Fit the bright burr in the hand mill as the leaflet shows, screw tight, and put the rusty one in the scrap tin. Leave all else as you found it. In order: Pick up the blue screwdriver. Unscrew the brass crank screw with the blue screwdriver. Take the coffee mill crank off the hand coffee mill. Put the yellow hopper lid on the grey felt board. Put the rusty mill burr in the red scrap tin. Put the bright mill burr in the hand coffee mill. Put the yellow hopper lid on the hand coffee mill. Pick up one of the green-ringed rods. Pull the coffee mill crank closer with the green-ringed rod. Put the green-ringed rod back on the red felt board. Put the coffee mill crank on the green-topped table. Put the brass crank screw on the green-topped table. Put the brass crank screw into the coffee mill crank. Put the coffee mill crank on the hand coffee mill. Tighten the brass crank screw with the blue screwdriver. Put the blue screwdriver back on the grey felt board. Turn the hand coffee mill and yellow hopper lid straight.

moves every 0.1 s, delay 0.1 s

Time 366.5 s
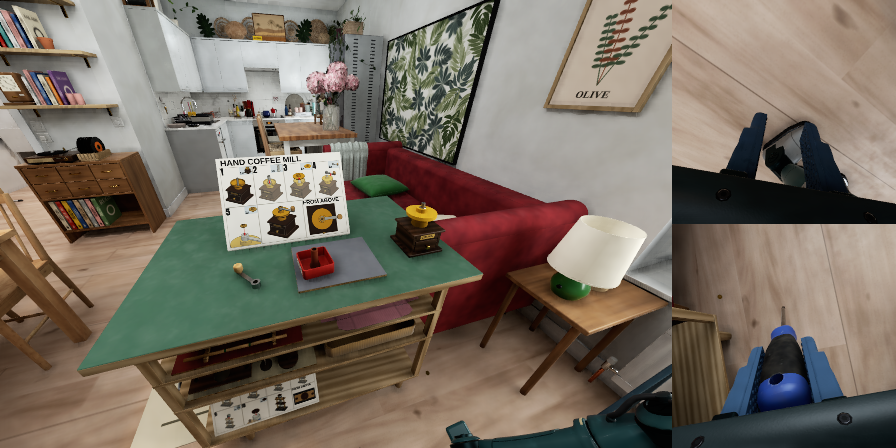C530 R584695295539588527529516405032e606586268 L411733252501600500577500564032e396606247 E505530

R500521500e500521500 L500521501e500521500
R500521500e500521500 L500521500e500521500
R500520500e501521500 L500520500e499521500
R500520500e501521500 L500521500e499521500
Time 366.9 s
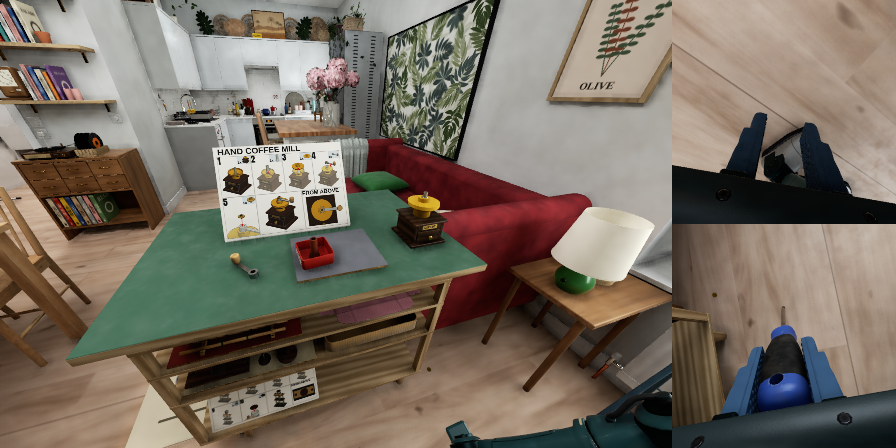C530 R584695295539588527529516405032e605587268 L411733252500600500577500564032e396606247 E505530

R500522500e500522500 L499522500e500522500
R500521500e500521500 L500522500e500522500
R500522500e500522500 L500522500e501522500
R500521500e500521500 L500521500e500521500
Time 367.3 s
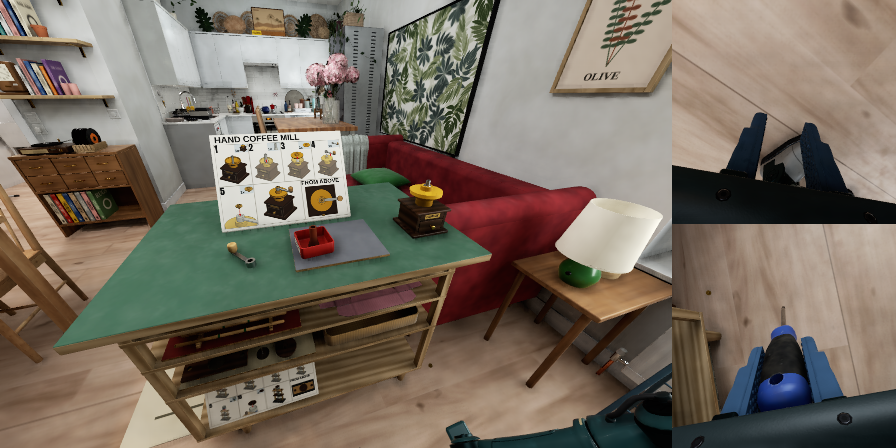C530 R584695295539588527529516405032e606586268 L411733252500600500577500564032e397606247 E505530

R500520500e500521500 L500520500e499521500
R500521500e500521500 L500521500e500522500
R500521500e500521500 L500522500e500522500
R500522499e500522500 L500522500e501522500
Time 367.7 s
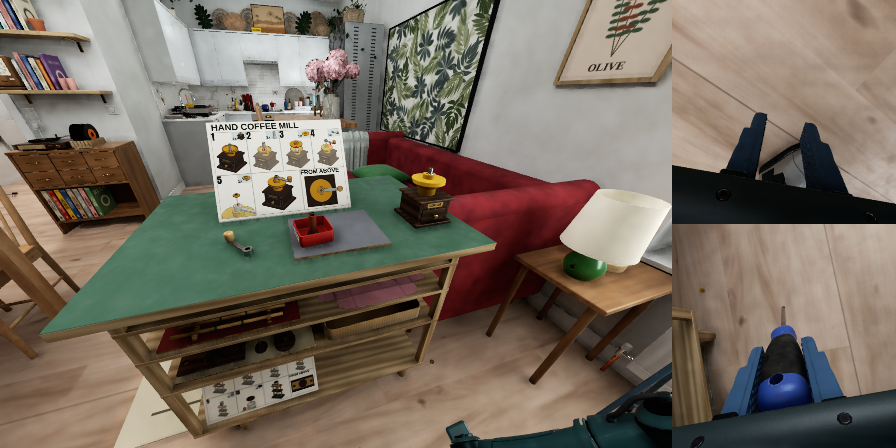C530 R584695295539588527528516405032e605587268 L411733252500600500577500564032e397606247 E505530

R500521500e500521500 L501521500e500521500
R500520500e501520500 L500520500e499520500
R499520500e500521500 L500521500e500521500
R500520500e501520500 L499520500e499521500
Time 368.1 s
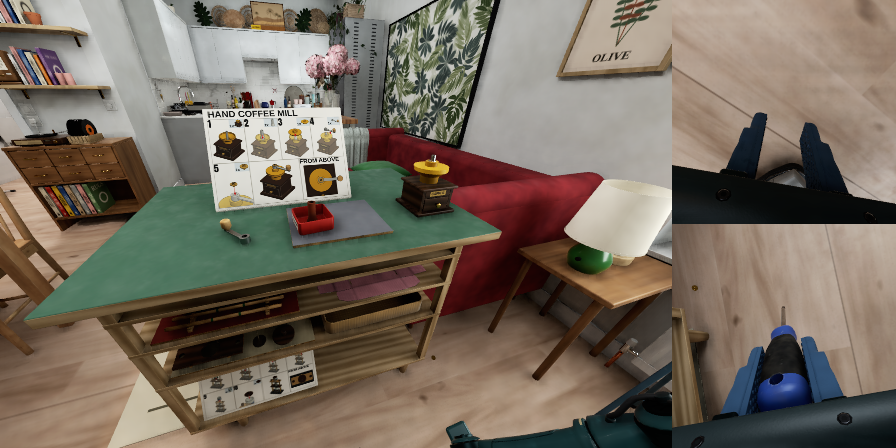C530 R584695295539588527529516405032e606586268 L411733252500600500577500564032e396606247 E505530

R500521500e500521500 L500521500e500521500
R500521500e500521500 L500521500e500521500
R500521500e500521500 L500521500e500521500
R500521500e500521500 L500522500e501522500
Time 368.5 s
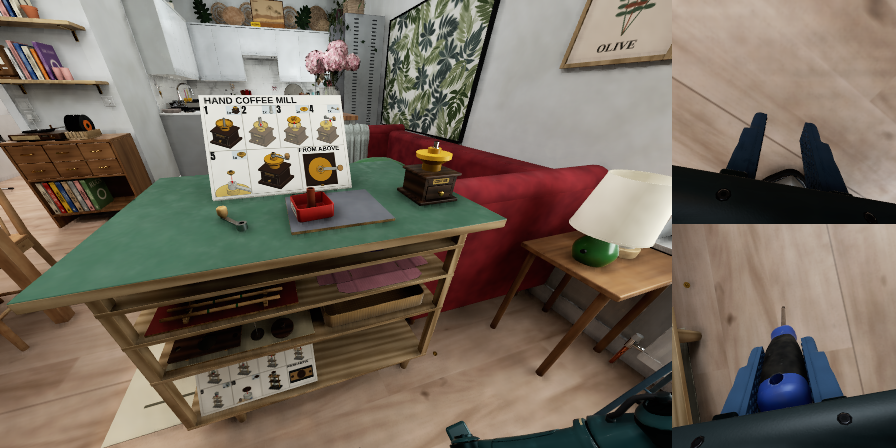C530 R584695295539588527529516405032e605587268 L411733252500600500577500564032e396606247 E505530

R500520500e501520500 L500521500e500521500
R500520500e501520500 L501520500e499520500
R500520500e500521500 L500520500e499521500
R500521500e500521500 L499521500e500521500
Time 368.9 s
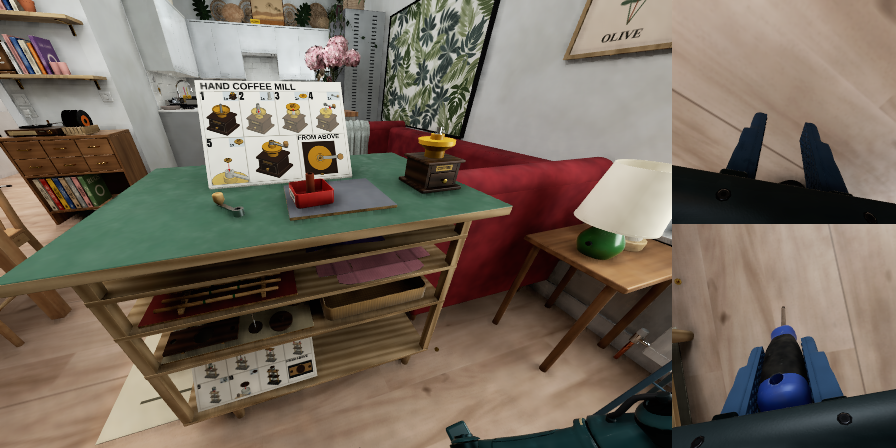C530 R584695295539588527529516405032e606586268 L411733252501600500577500564032e396606247 E505530

R500521500e500521500 L500521500e500521500
R500520500e501520500 L501520500e499521499
R500517500e502519500 L500518500e496519499
R500513500e503516500 L499514500e494515499
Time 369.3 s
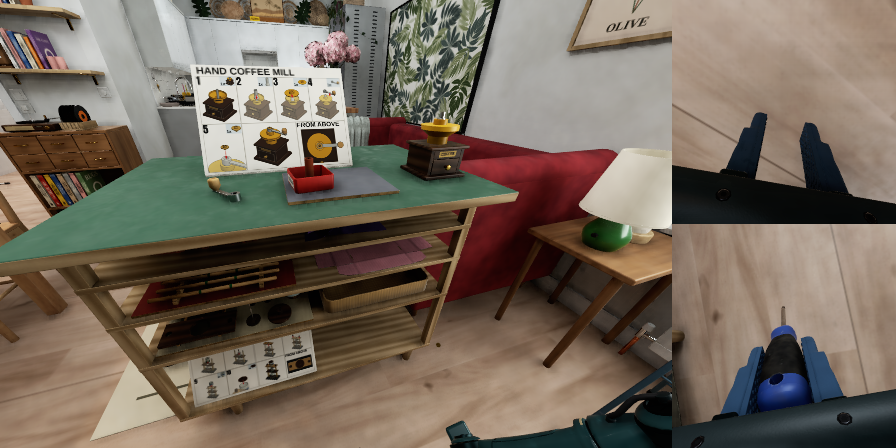C530 R584694295539588527529516405032e606586268 L411733252501600500577500564032e396605246 E505530

R500510500e502511500 L500510500e496511500
R500506500e500506500 L500506500e499506500
hold
hold
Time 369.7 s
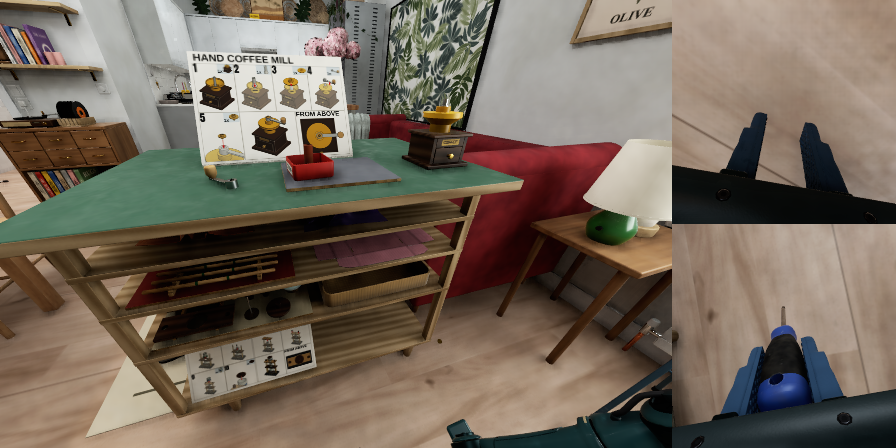C530 R584693295539588527529516405032e607584268 L411731252500600500577500564032e395603246 E505530

hold
hold
B501498496
B503493487
B505487475
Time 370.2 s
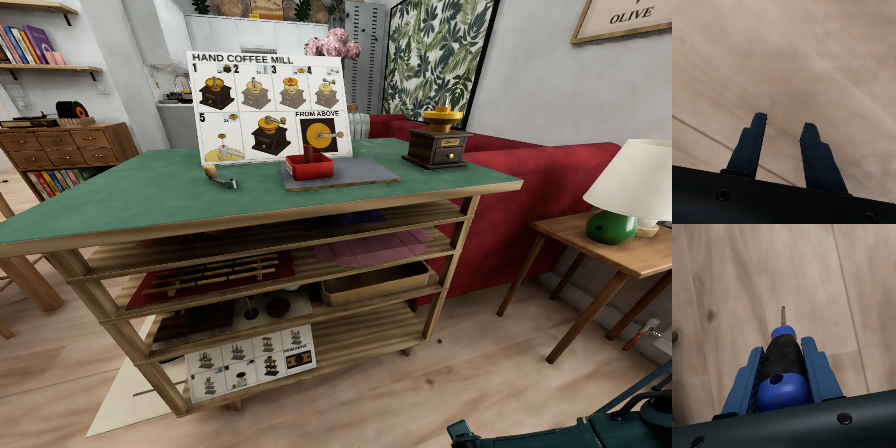C530 R584693295539588527529516405032e607584268 L411731252500600500577500564032e396603247 E505530

B507481463
B509475452
B510470443
B511467437
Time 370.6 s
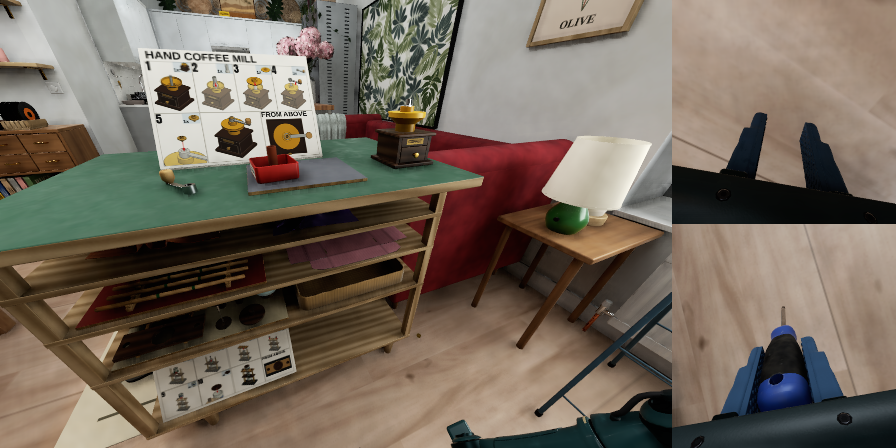C530 R584693295539588527529516405032e609584266 L411731252501600500577500564032e397603249 E505530

B512465432
B512463429
B512463429
B512464431
